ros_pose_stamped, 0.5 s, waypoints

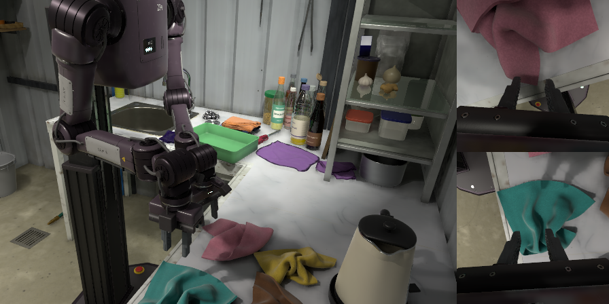R 331 -330 132, 0 0 -100, 99 -13 0, 38. L 330 -86 50, 7 11 -99, -58 -81 -13, 38. Camera 589 -929 676, -22 88 -42, 96 26 5
right_pose: {position: {x: 0.3315, y: -0.3300, z: 0.1316}, orientation: {x: -0.752, y: -0.659, z: 0.000, w: 0.002}}
right_gripper: {position: 0.0379}
left_pose: {position: {x: 0.3299, y: -0.0861, z: 0.0500}, orientation: {x: -0.951, y: 0.304, z: -0.018, w: 0.061}}
left_gripper: {position: 0.0383}

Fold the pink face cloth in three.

right_pose: {position: {x: 0.3309, y: -0.3288, z: 0.1322}, orientation: {x: -0.751, y: -0.660, z: 0.000, w: -0.001}}
left_pose: {position: {x: 0.3308, y: -0.0829, z: 0.0132}, orientation: {x: -0.951, y: 0.304, z: -0.019, w: 0.060}}
